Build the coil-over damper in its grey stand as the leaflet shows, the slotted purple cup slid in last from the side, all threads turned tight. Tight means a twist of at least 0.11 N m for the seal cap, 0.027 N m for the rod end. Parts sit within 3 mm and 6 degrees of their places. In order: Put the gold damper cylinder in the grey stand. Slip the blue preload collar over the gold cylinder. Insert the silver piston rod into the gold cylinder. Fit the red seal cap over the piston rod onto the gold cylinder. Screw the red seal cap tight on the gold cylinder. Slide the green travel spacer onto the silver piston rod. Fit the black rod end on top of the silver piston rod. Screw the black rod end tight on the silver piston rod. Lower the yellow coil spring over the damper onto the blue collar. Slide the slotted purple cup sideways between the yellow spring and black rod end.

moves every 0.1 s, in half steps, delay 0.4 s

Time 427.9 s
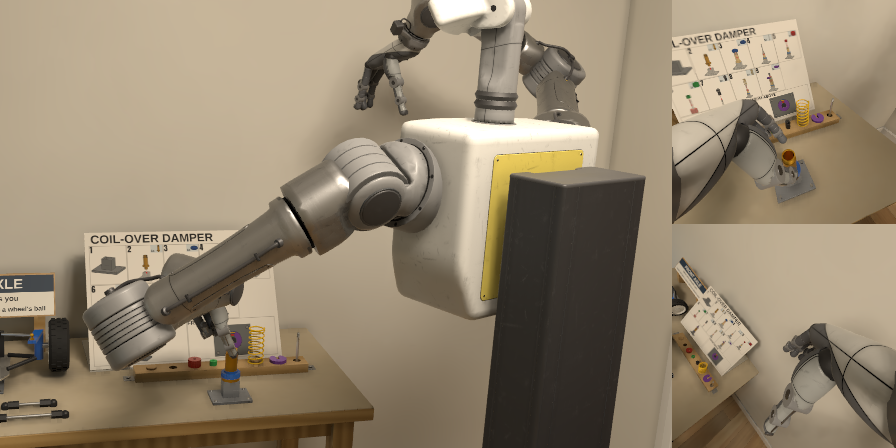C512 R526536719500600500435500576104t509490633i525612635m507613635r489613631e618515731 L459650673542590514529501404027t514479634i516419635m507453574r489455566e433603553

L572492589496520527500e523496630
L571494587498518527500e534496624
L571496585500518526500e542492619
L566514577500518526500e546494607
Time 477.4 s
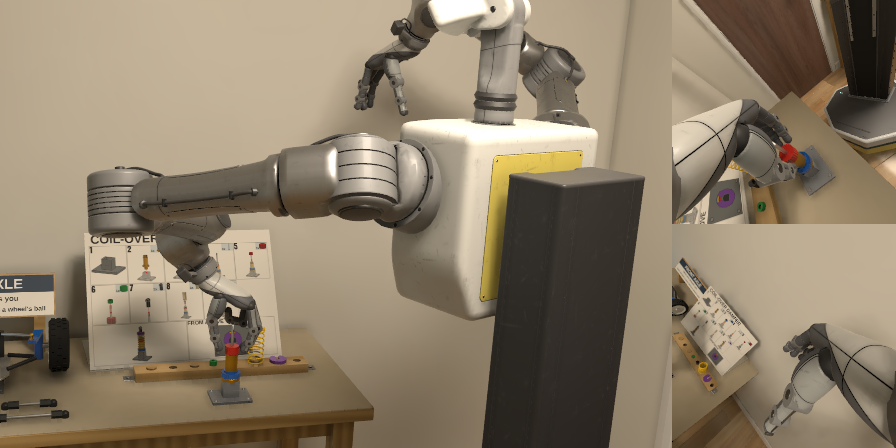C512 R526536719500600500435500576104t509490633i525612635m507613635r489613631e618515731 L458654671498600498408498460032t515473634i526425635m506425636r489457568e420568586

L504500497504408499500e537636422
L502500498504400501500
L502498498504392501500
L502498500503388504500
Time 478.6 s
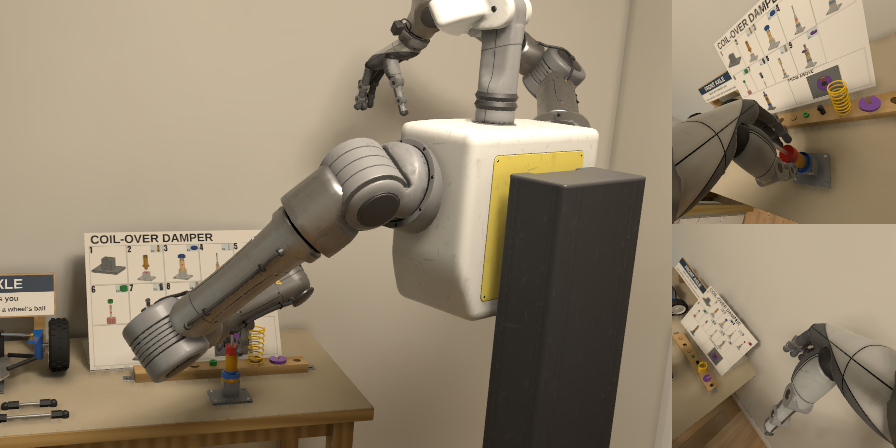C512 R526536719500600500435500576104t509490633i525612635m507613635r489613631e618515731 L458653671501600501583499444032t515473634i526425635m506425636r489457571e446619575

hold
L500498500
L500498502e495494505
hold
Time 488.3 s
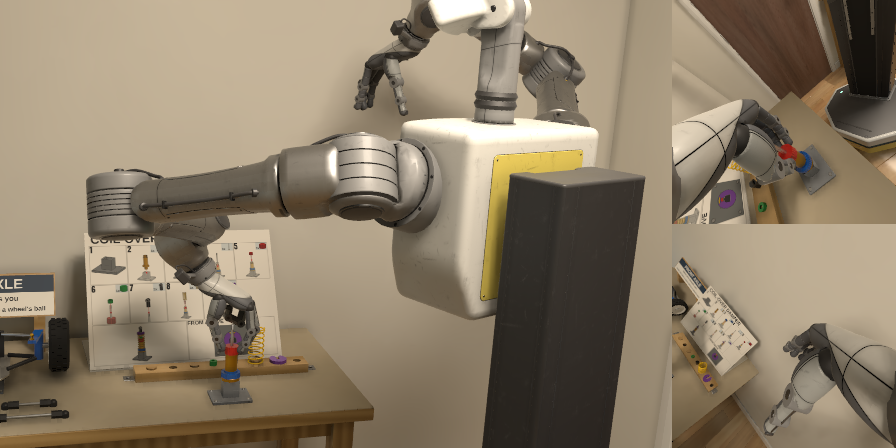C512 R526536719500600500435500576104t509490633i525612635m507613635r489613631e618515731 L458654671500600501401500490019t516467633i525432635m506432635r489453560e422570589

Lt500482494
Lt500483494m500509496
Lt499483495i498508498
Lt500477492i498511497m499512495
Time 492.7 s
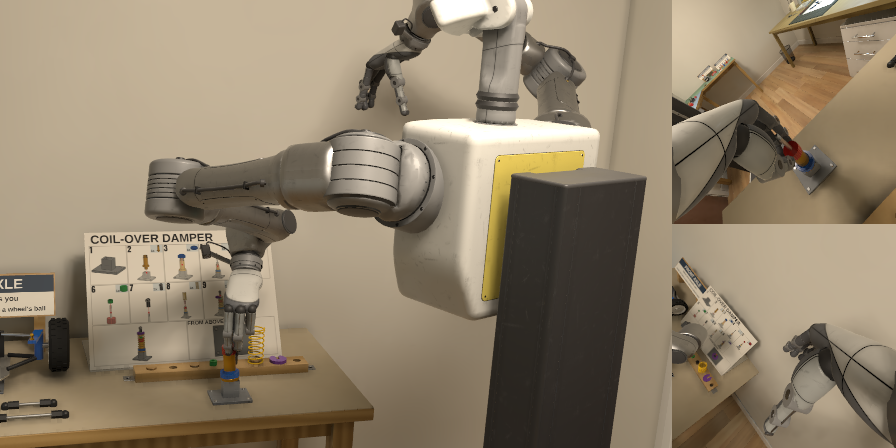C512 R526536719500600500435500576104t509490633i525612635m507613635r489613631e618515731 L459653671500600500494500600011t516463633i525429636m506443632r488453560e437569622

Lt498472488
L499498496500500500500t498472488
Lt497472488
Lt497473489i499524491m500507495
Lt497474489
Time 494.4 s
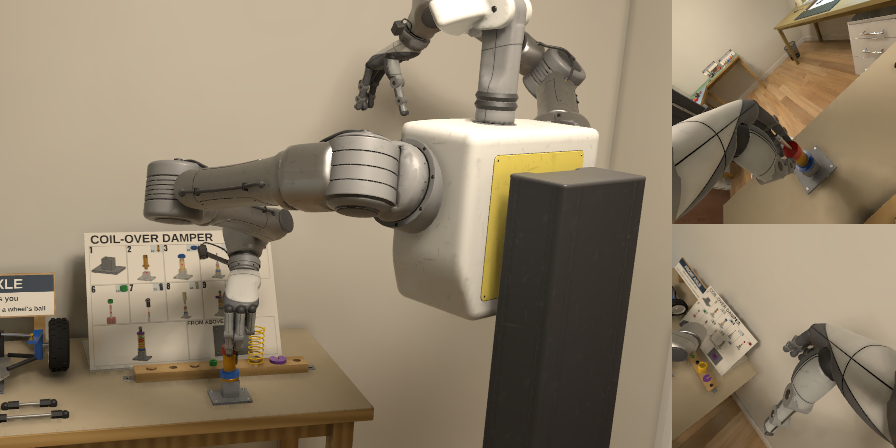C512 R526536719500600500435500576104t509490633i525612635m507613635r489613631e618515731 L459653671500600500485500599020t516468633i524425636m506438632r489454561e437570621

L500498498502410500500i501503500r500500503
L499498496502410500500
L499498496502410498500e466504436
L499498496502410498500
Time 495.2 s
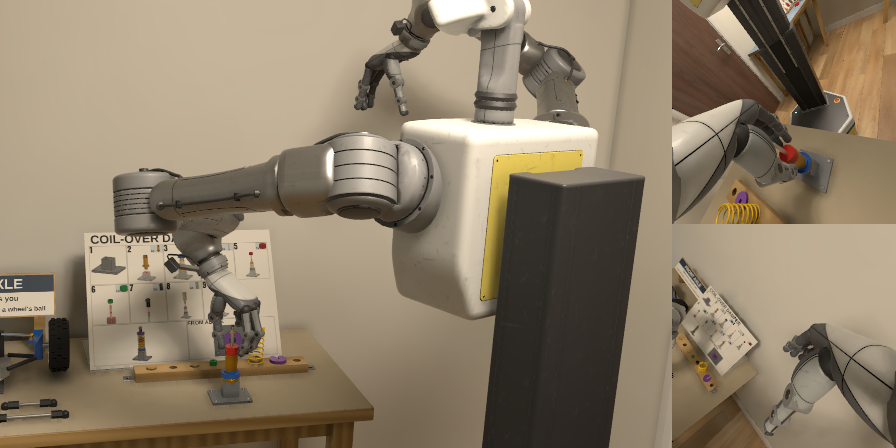C512 R526536719500600500435500576104t509490633i525612635m507613635r489613631e618515731 L459654671499600500404499527034t514475634i526424635m507424635r489457571e426571602

L502498500
hold
hold
L499498496500502500500t500497500i500503500m500503500
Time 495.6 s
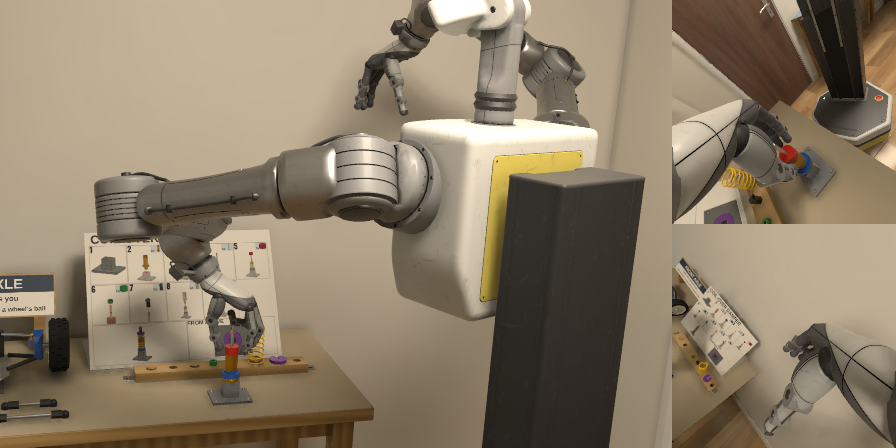C512 R526536719500600500435500576104t509490633i525612635m507613635r489613631e618515731 L459653671500600500400500501034t514475634i526424635m507424635r489457571e424572595

L499498494500504500500t501496500i500505500m500505500
L499498496500506500500t501496500i500505500m500505500
L500498498500508502500t501496500i500505500m500505500
L500498500500508502500t501496500m500504500
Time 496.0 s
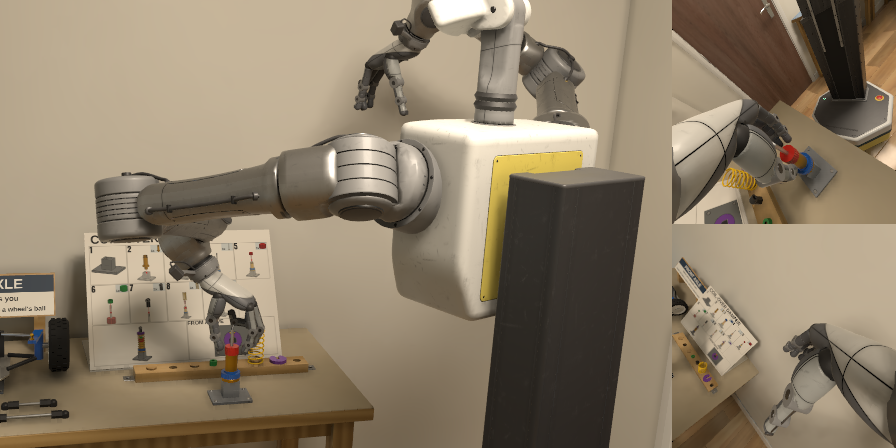C512 R526536719500600500435500576104t509490633i525612635m507613635r489613631e618515731 L458653671500600500400500502033t515474634i526425635m507425635r489457571e424572595

L502498498500510500500t500499500i500501500m500501500
L502498498500516500500t501491498i499505499m500504498r500500499e507496521
L502500498500520500500t502482494i498509497m500509496r500500497
L502498498500516500500t502479493i498511496m500510496
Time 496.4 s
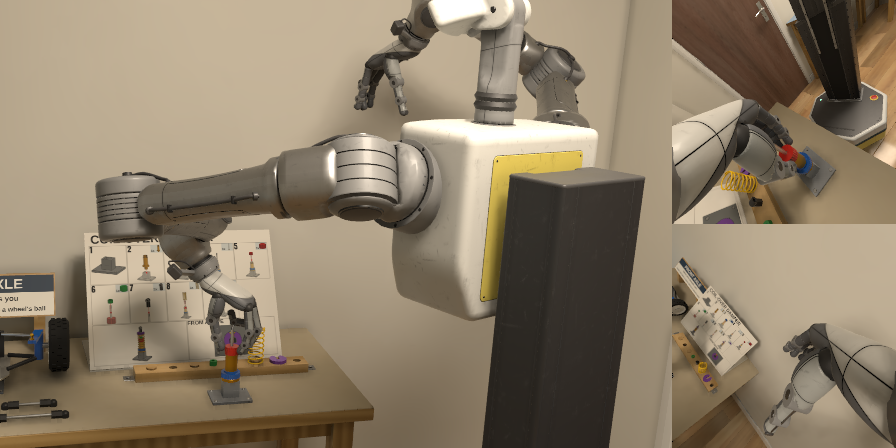C512 R526536719500600500435500576104t509490633i525612635m507613635r489613631e618515731 L458653671500600500400500507023t515470634i526431636m507431636r489457571e424572596

Lt501482495i499509497m500508497r500500497
L502498498t501482495i499510497m499509497r500500497
Lt501482495r500500497
Lt502479493i498511497m500510496r500500497
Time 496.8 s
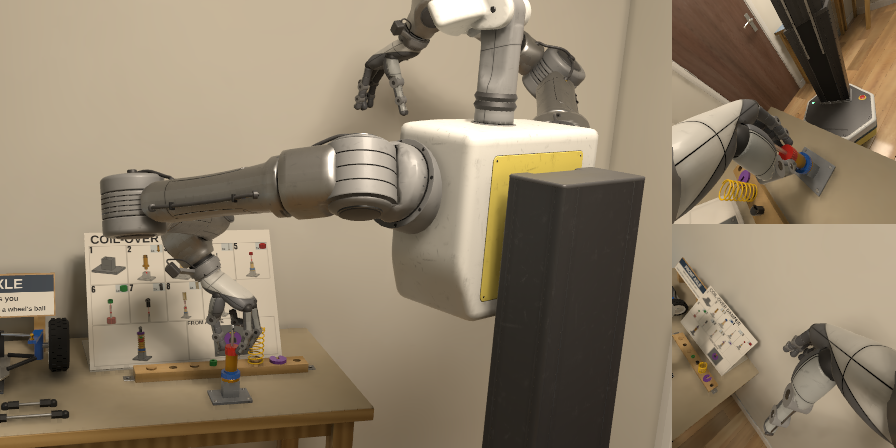C512 R526536719500600500435500576104t509490633i525612635m507613635r489613631e618515731 L458654671500600500402500518020t516468634i525432635m507432635r489456569e425571599

L500498498500502500500t503469488i497516495m500514494r500499497
L500498498500504500500t503468487i497516494m500515493r500499497
Lt503468487i497517494m499516493
Lt503468487r500499498
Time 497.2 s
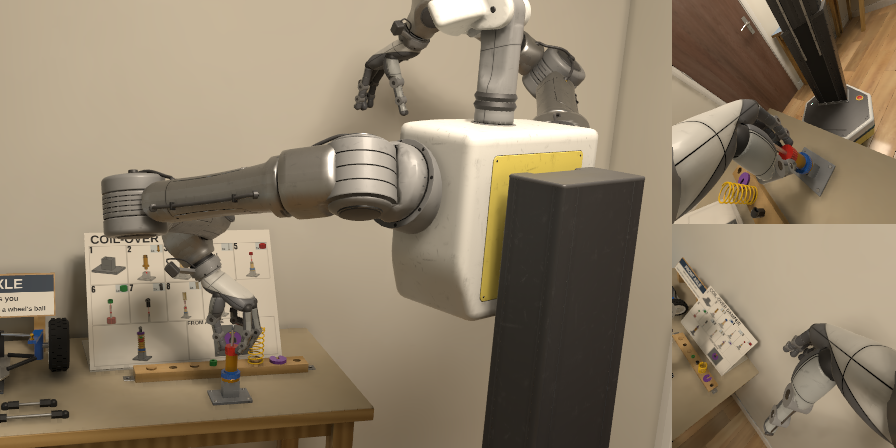C512 R526536719500600500435500576104t509490633i525612635m507613635r489613631e618515731 L458653671500600500402500519019t516468634i526433635m506433635r489456565e425571599

L502498498t503468487
L502498498500504500500t503469487r500499499
L502500500500522500500t502469487r500499499
L502500500500538500500t502469487
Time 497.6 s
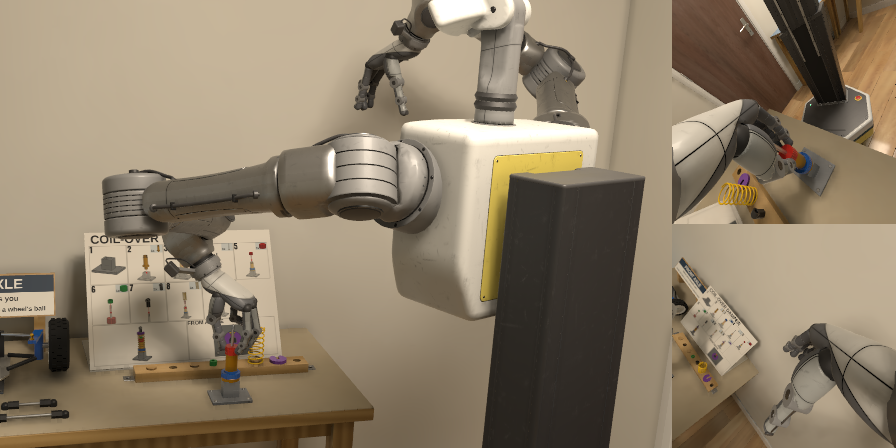C512 R526536719500600500435500576104t509490633i525612635m507613635r489613631e618515731 L458653671500600500402500520018t516467634i525433635m505433635r489455562e425571600

L502498500500530500500t502469487i497518493
L502498498t502469487
Lt502469488m501514494
Lt502469488
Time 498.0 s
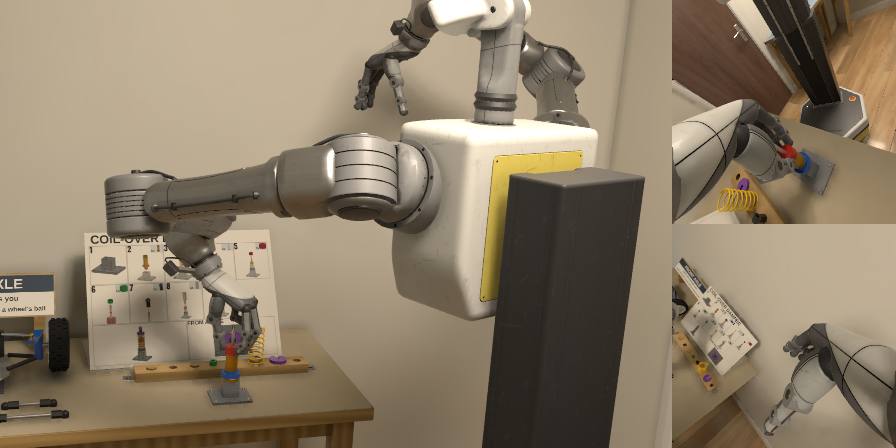C512 R526536719500600500435500576104t509490633i525612635m507613635r489613631e618515731 L458653671500600500406500534017t516466634i526432636m505434635r489454560e427572603

Lt502469487
Lt501469487
L501500496500508502500t501469487
L501500496500518502500t501469487
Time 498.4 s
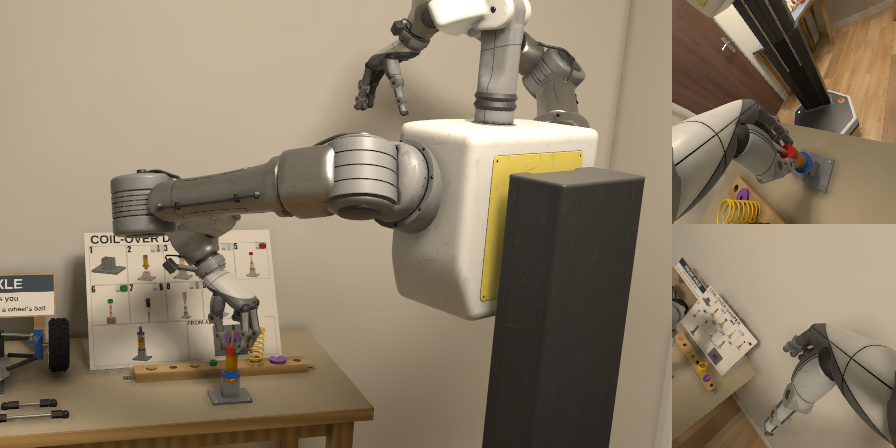C512 R526536719500600500435500576104t509490633i525612635m507613635r489613631e618515731 L458653671500600500408500539017t516467634i526432636m505434635r489454560e427572604

L499500496500526500500t501469487
L500498498500528500500t501469487
L502500498500522500500t501469487
Lt501469487e509496517
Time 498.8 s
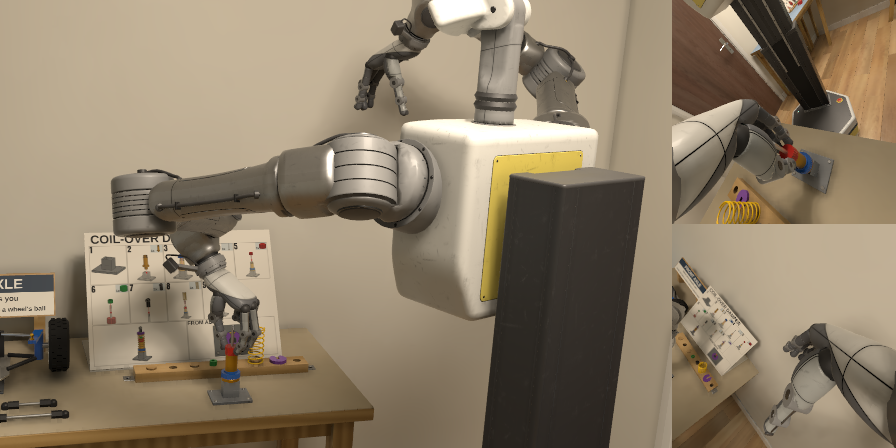C512 R526536719500600500435500576104t509490633i525612635m507613635r489613631e618515731 L458653671500600500410500544018t516467634i525432635m506434635r489454560e428572605

Lt501469487
L499500496t501468487m500513494
Lt500469487
Lt500484495i499510497m500507497
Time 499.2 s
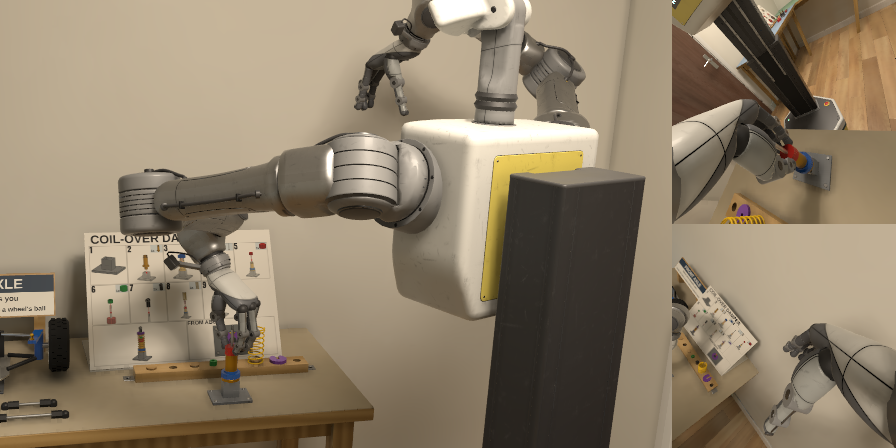C512 R526536719500600500435500576104t509490633i525612635m507613635r489613631e618515731 L458653671500600500417500556018t516467634i525432636m506435635r489454560e430572609

L501498496t500501500i500500501m501500500
Li500499500m500499500
L499498496500502500500
L499494496500494500500t500499500i500499500m500499500
L502488498500478500500t500500499i500499500m500499500
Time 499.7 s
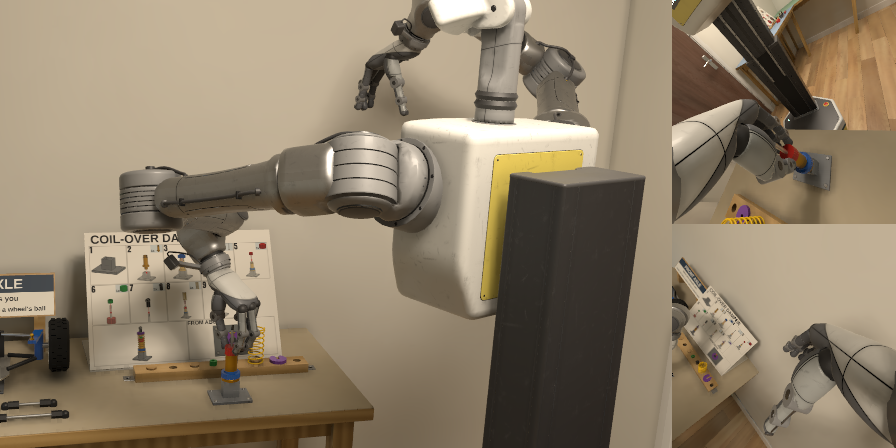C512 R526536719500600500435500576104t509490633i525612635m507613635r489613631e618515731 L458653671500600500417500556019t516468634i525431636m505434635r489454560e430571609

L502480498500458500500t499504500i500496500m500495500r500500501
L500470498502436500500t499507500i500493500m501491500r500502505
L499464496502420500500t499505501i500495500r500501506e466478432
L499462496502412500500t500502500m501496500r500501506e465468424
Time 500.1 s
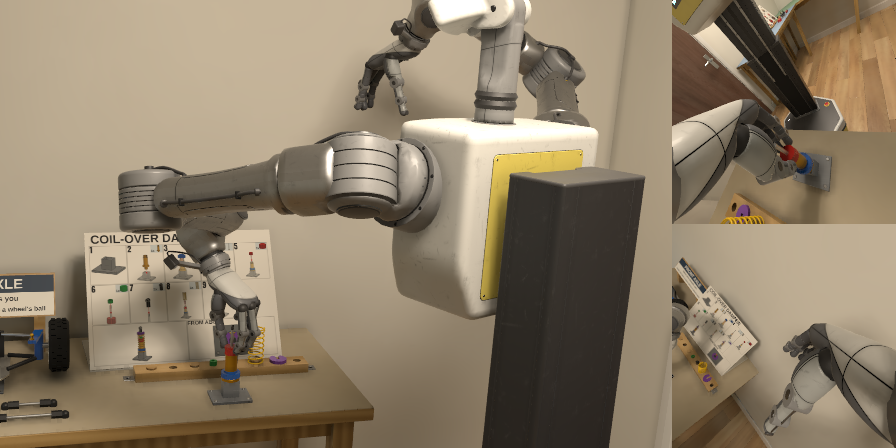C512 R526536719500600500435500576104t509490633i525612635m507613635r489613631e618515731 L458652671500600500414500550023t515470634i525430636m506432635r489454560e429571607

L499460496500410500500r500501506
L500460498502408498500
L498462502502408500500r500501503
L497464507502410500500
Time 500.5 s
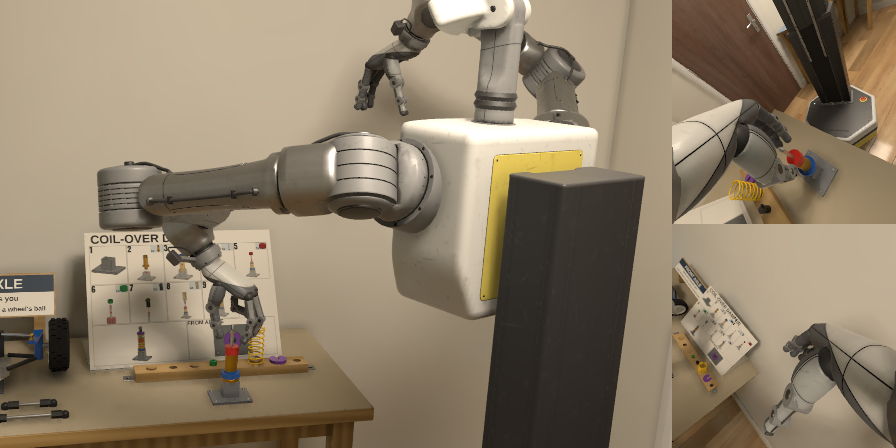C512 R526536719500600500435500576104t509490633i525612635m507613635r489613631e618515731 L458646671499600500400499499036t514476634i525424636m506423635r489455566e422566593

L493466523502414500500
L485472549504420497500
L476480574504424499500
L469492589502426500500
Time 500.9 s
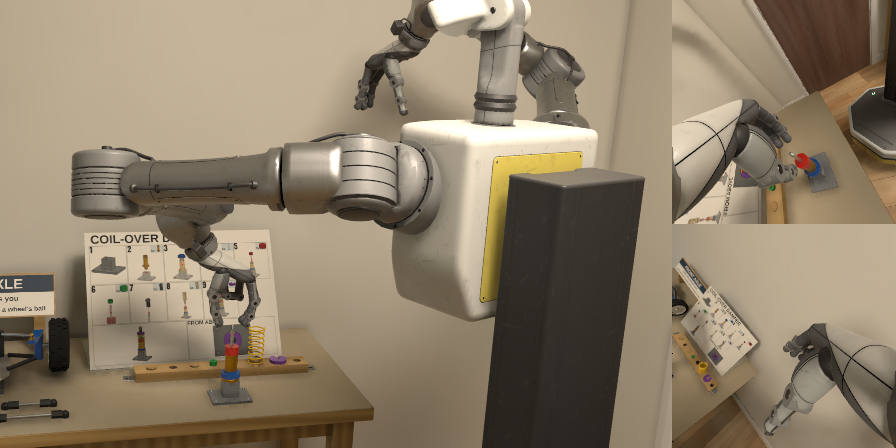C512 R526536719500600500435500576104t509490633i525612635m507613635r489613631e618515731 L457638672499600499422498437035t514475634i525424636m507424635r489457571e417558579

L467510594502428502500
L468534586502430502500
L475560566504430501500
L486584540503428504500
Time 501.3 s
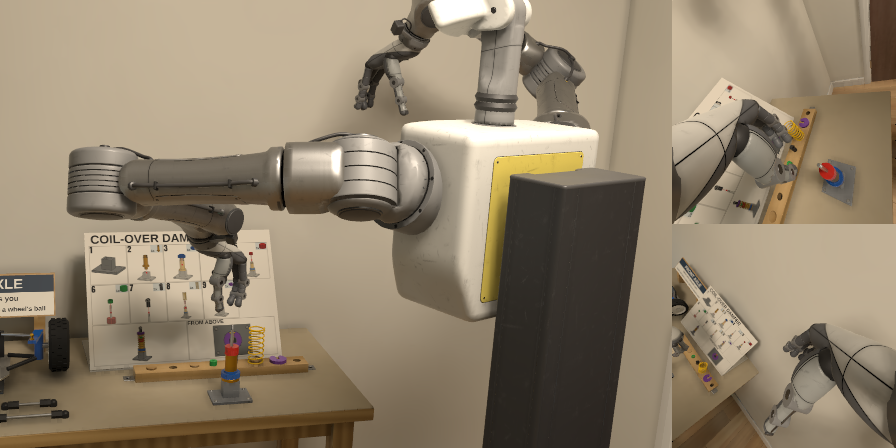C512 R526536719500600500435500576104t509490633i525612635m507613635r489613631e618515731 L452634686501600499468499405035t514475634i525424636m507424635r489457571e418562581

L492596517503430504500
L499598504503434504500e558606524
L502588500503442504500e556586522
L502566498503456504500
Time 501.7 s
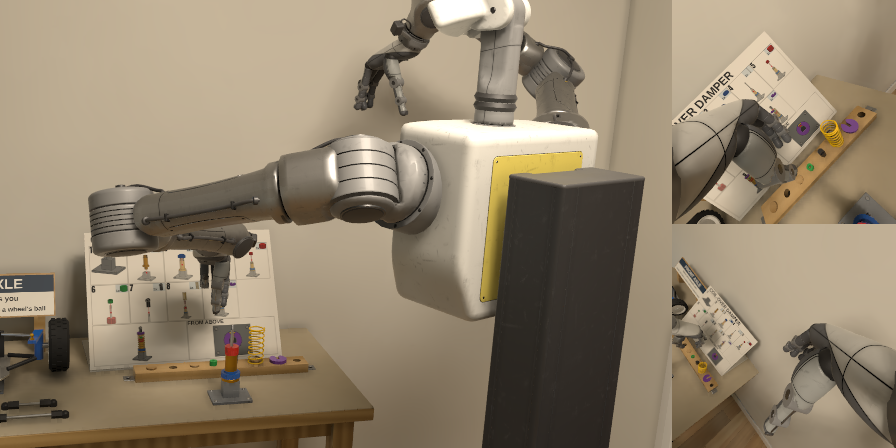C512 R526536719500600500435500576104t509490633i525612635m507613635r489613631e618515731 L447646700501600499518499402035t514475634i525424636m507424635r489457571e426582591

L502540498500472502500
L502518498500486502500
hold
hold
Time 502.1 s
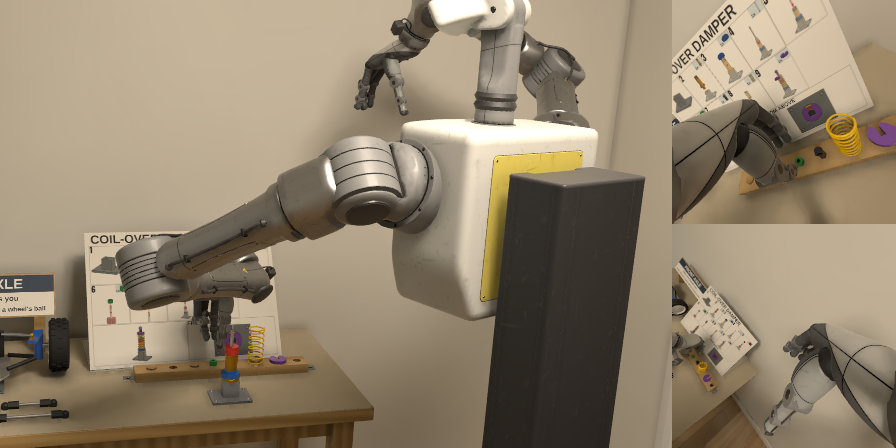C512 R526536719500600500435500576104t509490633i525612635m507613635r489613631e618515731 L447662701501600500553500415035t514475634i525424636m507424635r489457571e434597594

hold
hold
hold
hold
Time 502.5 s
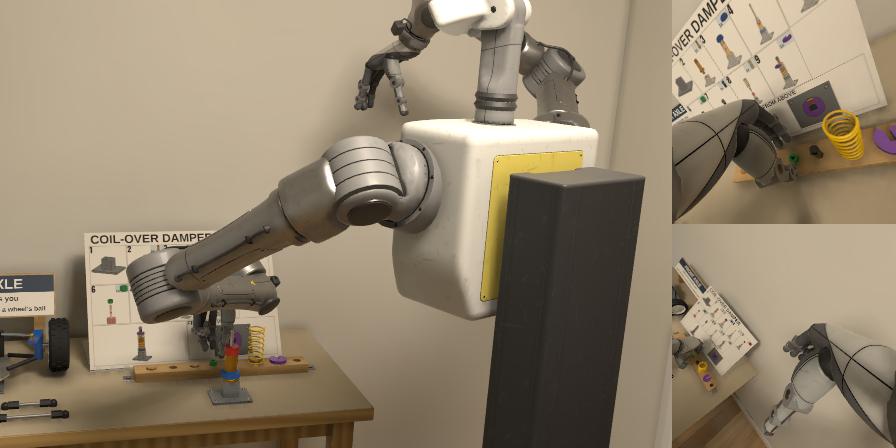C512 R526536719500600500435500576104t509490633i525612635m507613635r489613631e618515731 L447666701500600500561500421035t514475634i525424636m507424635r489457571e438602595

L500498498
hold
L498498498
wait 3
L498510498t500498501i500505500m500503500
L497522496t501496501m500505500
L497526496500498500500t501495500i500505499m500505500
L499524496i500503499m500502499
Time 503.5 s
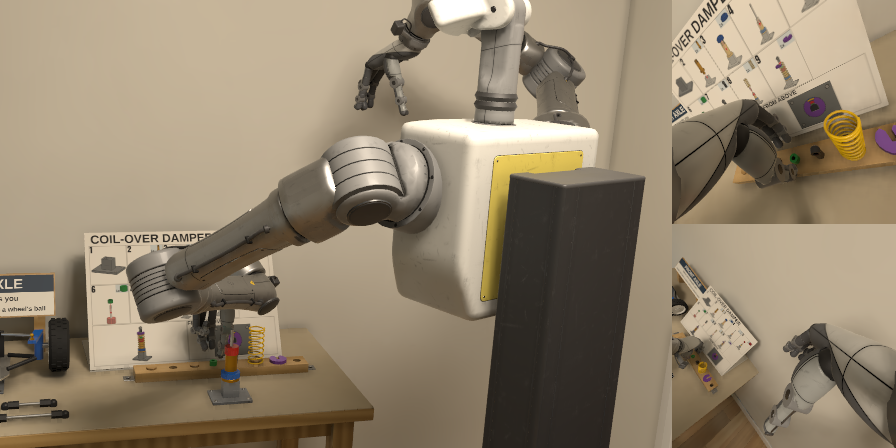C512 R526536719500600500435500576104t509490633i525612635m507613635r489613631e618515731 L446666701500600500561500421035t514475634i525424636m507424635r489457571e438602595

Lt501491498i500505499m500504499r500500498
L502504498t500499500i500499500m500501500r500500501
Li500498500r500500501
hold
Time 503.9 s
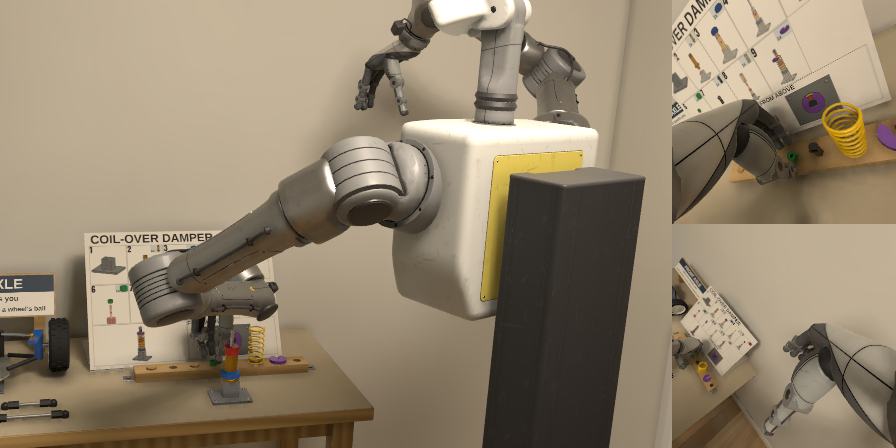C512 R526536719500600500435500576104t509490633i525612635m507613635r489613631e618515731 L446671701500600500562500421026t515471634i525429635m507428635r489457571e440605595

Lt500499500i500501500m500501500
L500500498t501495500i500504500m500504500
L501500496m500505500
L501500496t501496500i500504500m500505500
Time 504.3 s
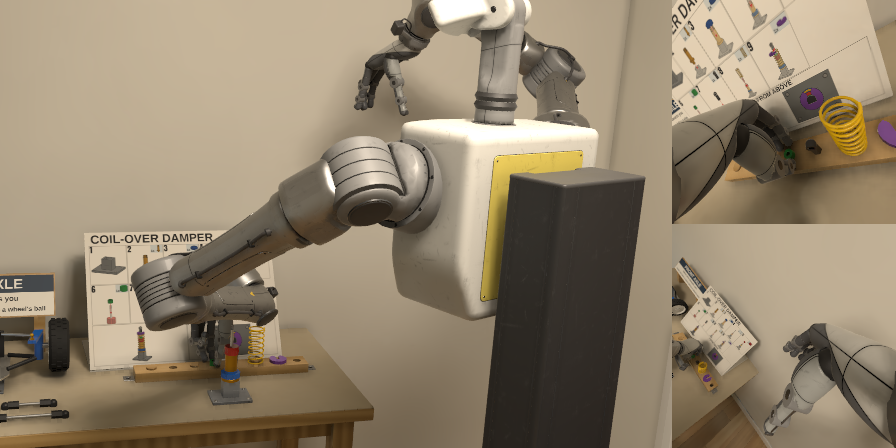C512 R526536719500600500435500576104t509490633i525612635m507613635r489613631e618515731 L446672701500600500562500421023t515469634i525429635m507430635r489457572e440605595

Lt501496500i500504500m500505500
Li500504500m500505500
Lt501496500i500504500m500505500
Lt500501500i500499500m500502500
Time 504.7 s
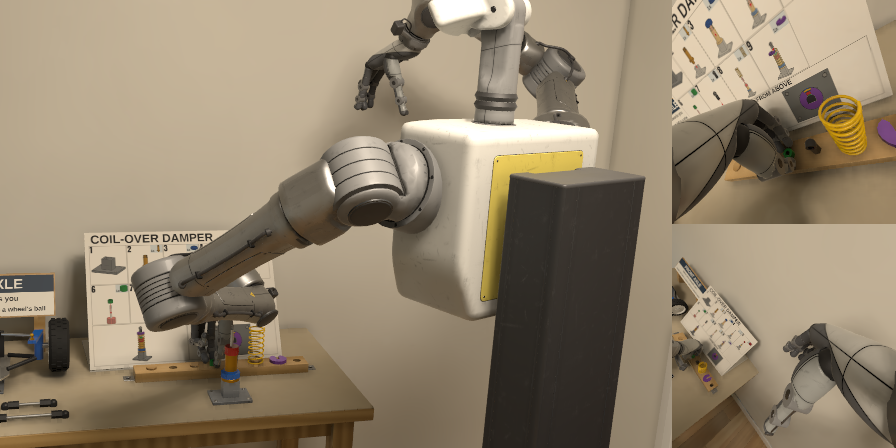C512 R526536719500600500435500576104t509490633i525612635m507613635r489613631e618515731 L446672701500600500562500421015t516464634i525433635m507434635r489457572e440605595

L500496498t500495498i500501499m500501499r500500499
L500482498t501491497i499503499m500502498r500500497
L500462498t501493498i500503499
L502436498t500495499i499503499m500502499r500500497e478468503
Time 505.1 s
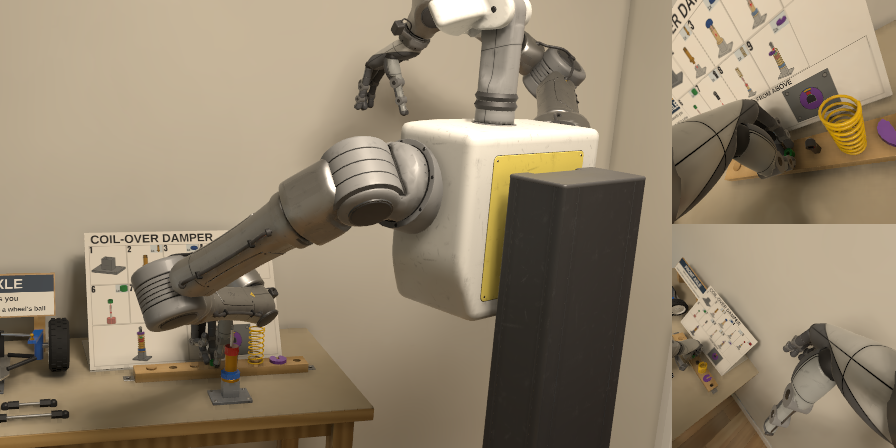C512 R526536719500600500435500576104t509490633i525612635m507613635r489613631e618515731 L446672701500600500562500421009t516463635i526436636m507439636r489457572e440605595

L502414498t500496499i499504499r500500497e473456506
L499398496t500495499r500500497e471450506
L503392492t500494498r500500497e472450502
L510394474t500493498i499504499m500502499r500499497e471452492
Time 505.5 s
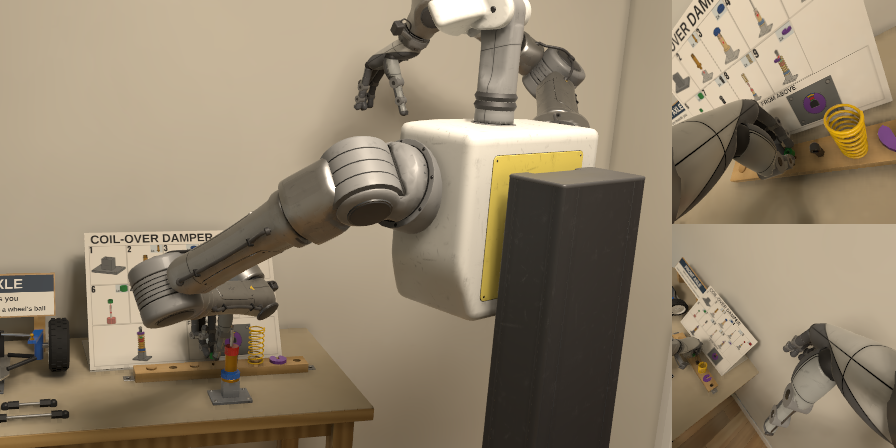C512 R526536719500600500435500576104t509490633i525612635m507613635r489613631e618515731 L446665701500600500562500421008t517461634i526436635m507439635r489457568e438602595

L519404453t500493498r500499497e471458478
L530434425t500493498i499505498e474474457
L535462408t500493498r500499498
L538486399t500493498
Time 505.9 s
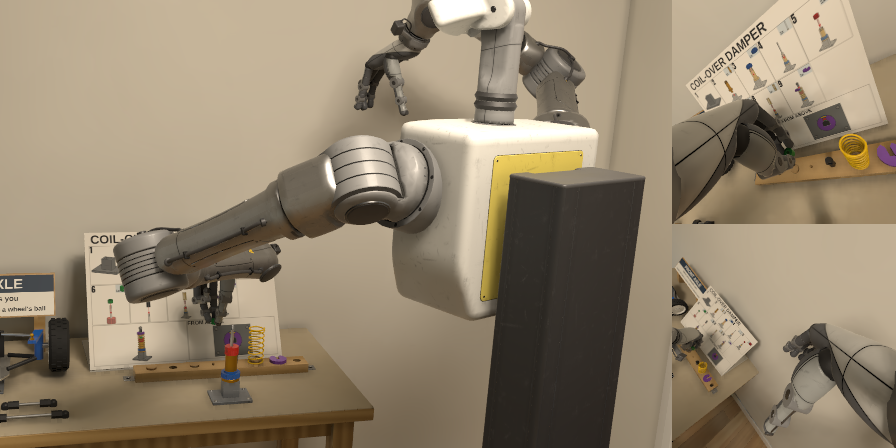C512 R526536719500600500435500576104t509490633i525612635m507613635r489613631e618515731 L447644699499600501562501421008t517461634i525436635m507439635r489456564e431592594

L539500403
L530514427t500493498r500499499
L519520453t500493498e500508472
L509514478t500493498r500499499
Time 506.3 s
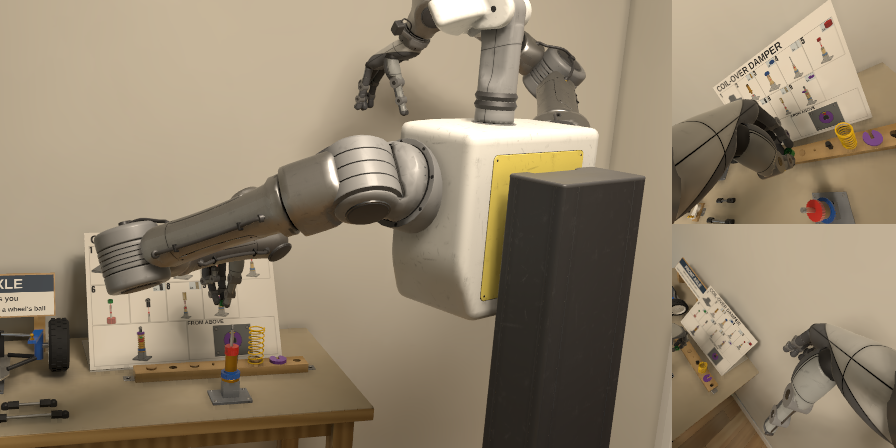C512 R526536719500600500435500576104t509490633i525612635m507613635r489613631e618515731 L452634684499600501562501421007t517461634i525436635m507439635r489455562e427589586

L503504493t500493498
Lt500493498
Lt500493498
Lt500493498
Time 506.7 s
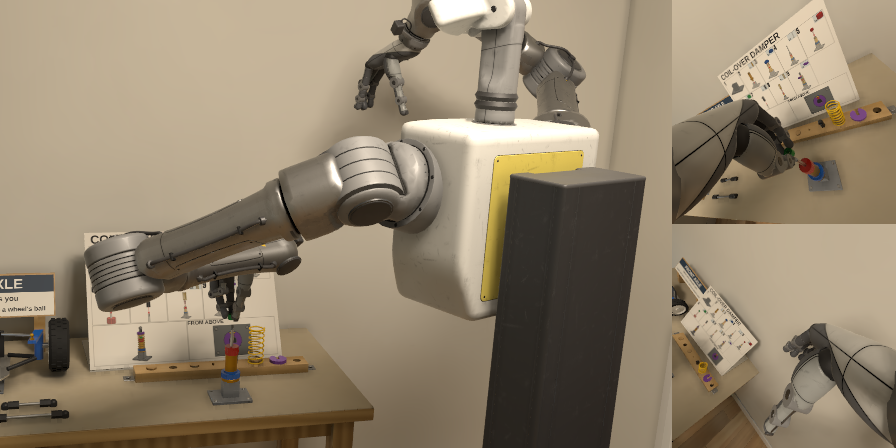C512 R526536719500600500435500576104t509490633i525612635m507613635r489613631e618515731 L458637671499600501562501421007t517461634i525436635m507439635r489454561e427592575

Lt500493498
L502500498t500493498
Lt500493498
Lt500493498
Lt499493498
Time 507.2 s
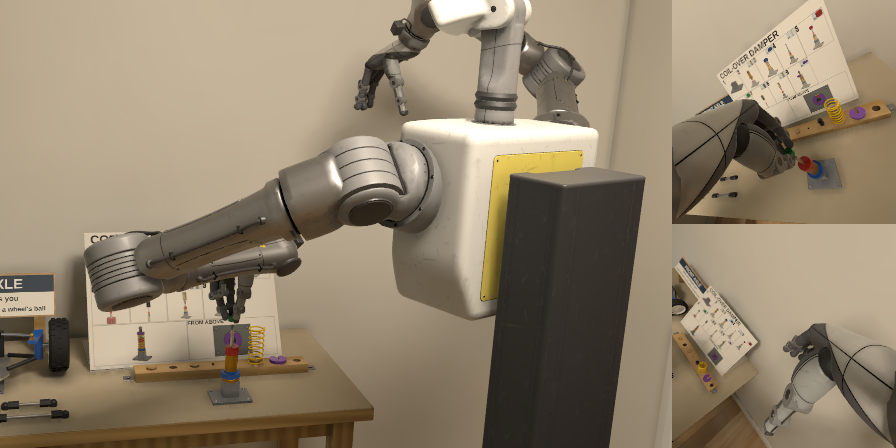C512 R526536719500600500435500576104t509490633i525612635m507613635r489613631e618515731 L458637671500600500562500421007t517461634i525436635m507439635r489454560e427592574

Lt499493498
Lt499493498
L502498498t499493498
Lt499493498
Lt499493498
Lt499493498
Lt499493498
Lt499493498
L502502498t499493498
L503506495t499493498
L503510495t499493498
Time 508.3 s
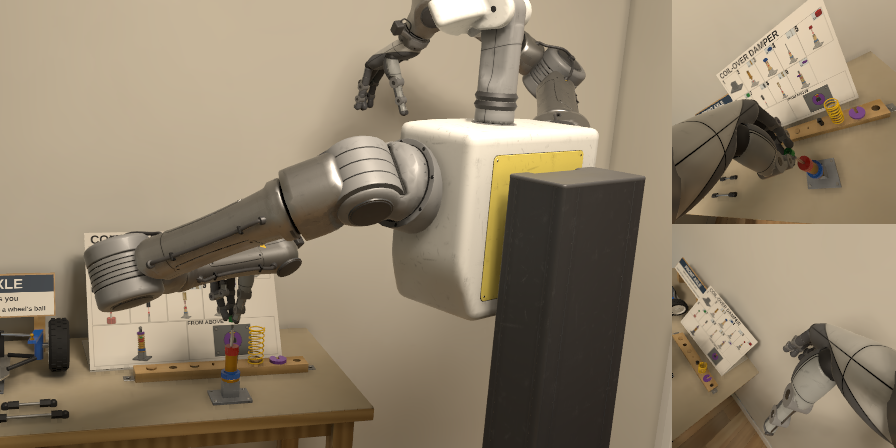C512 R526536719500600500435500576104t509490633i525612635m507613635r489613631e618515731 L458637671500600500562500421008t517461634i525436635m507439635r489454560e427592574

L504514497t499493498
L502522498t499493498
L500530498t499493498
L500532498t499493498
L502532498t499493498
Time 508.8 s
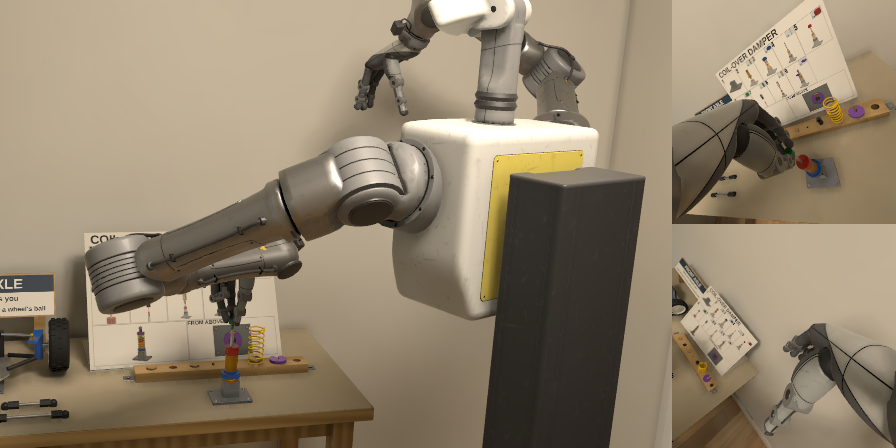C512 R526536719500600500435500576104t509490633i525612635m507613635r489613631e618515731 L458639670500600500562500421008t517461634i525436635m507439635r489454560e427593574

L502528498t499493498
L502522498t499493498
L500514498t499493498
L502508498t499493498
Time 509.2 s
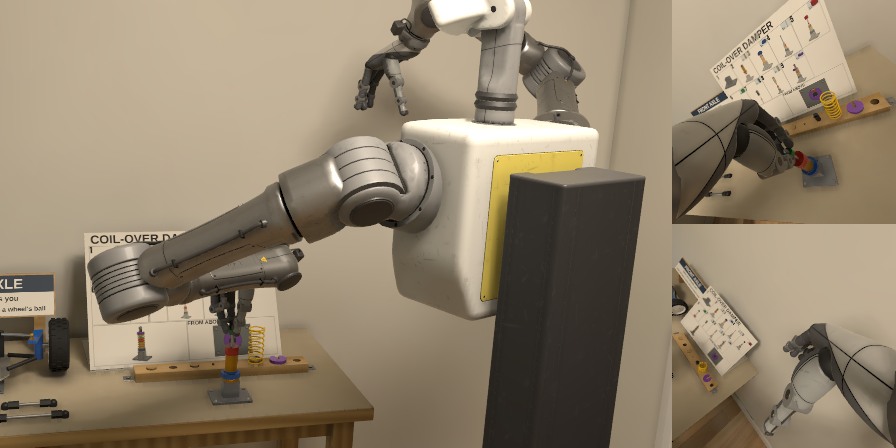C512 R526536719500600500435500576104t509490633i525612635m507613635r489613631e618515731 L458645670500600500562500421008t517461634i525436635m507439635r489454560e429597573

Lt499493498
Lt499493498
Lt498493498
L500500498t498493498
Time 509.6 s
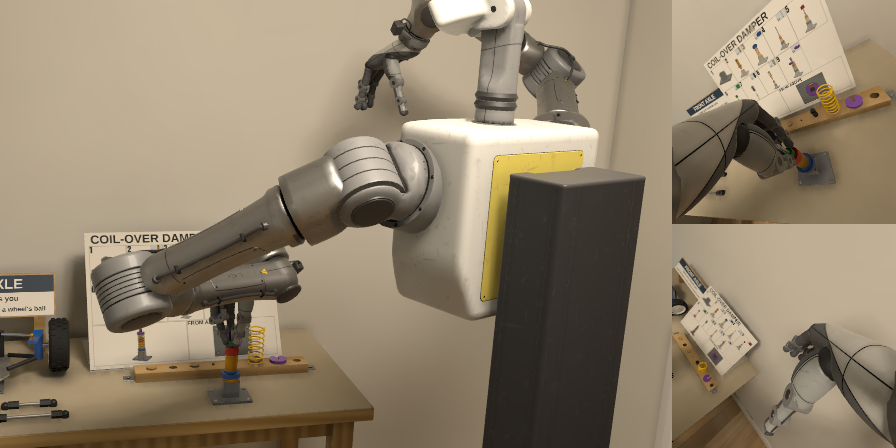C512 R526536719500600500435500576104t509490633i525612635m507613635r489613631e618515731 L458650670500600500562500421008t517461634i525436635m507439635r489454560e430599572

Lt498493498m500501500
Lt498493498
Lt498493498
Lt499497499i500502500
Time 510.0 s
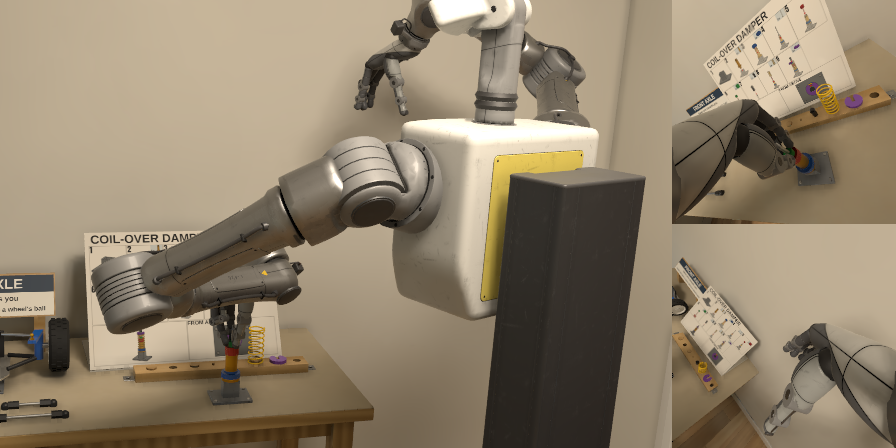C512 R526536719500600500435500576104t509490633i525612635m507613635r489613631e618515731 L459650670500600500562500421008t517461634i525436635m507439635r489454560e430599572

Lt500501500i500501500m500500499
L502498498i500499500m500499500
hold
L502488498t500501500i500498500m500499500
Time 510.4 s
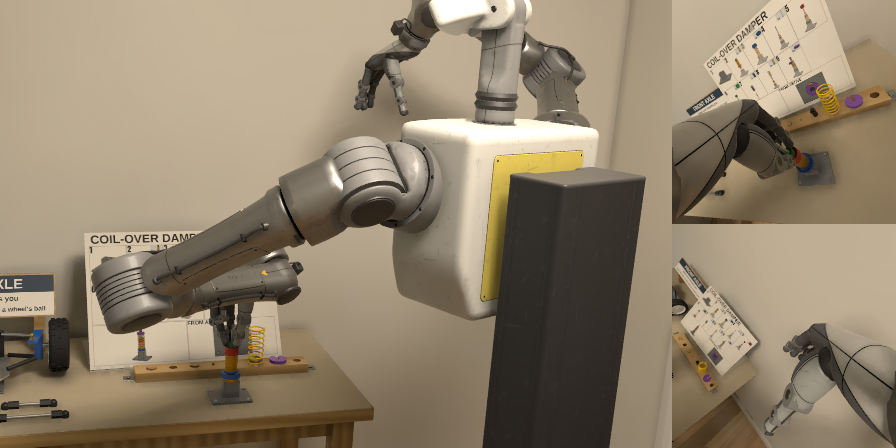C512 R526536719500600500435500576104t509490633i525612635m507613635r489613631e618515731 L458650670500600500562500421008t517462634i525436635m507439635r489454560e430599572

L500474498m500498500e491482507
L500450502t499505500i500495500m500494500r500500501e484470512
L501428506t499508500i500492500m500489500r500502505e483462521
L500428526500504500500r500501506
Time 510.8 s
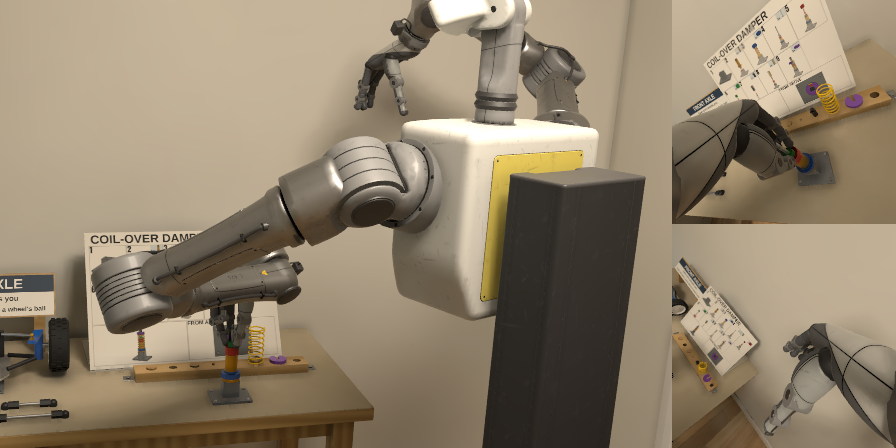C512 R526536719500600500435500576104t509490633i525612635m507613635r489613631e618515731 L458650670500600500562500421010t516463634i526435635m507438635r489454560e430599572

L498448559500510500500i500497500r500501506
L498472585500514500500m500499501r500501506
L496488598500518500500
L496506598500518500500r500501503
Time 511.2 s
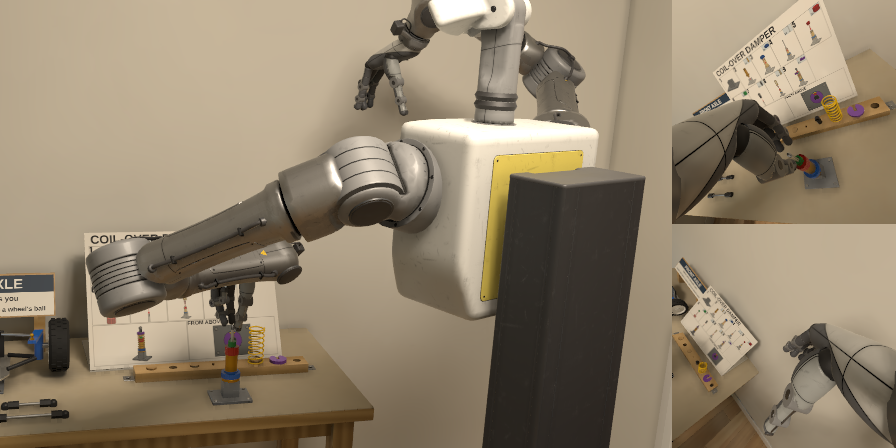C512 R526536719500600500435500576104t509490633i525612635m507613635r489613631e618515731 L458637673500600500561500421026t515470634i526427635m507428635r489455565e427592576

L495526590502518500500e519498564
L496550571502518500500e521510545
L499574547502520500500e522526525
L499590522504518501500e521538505
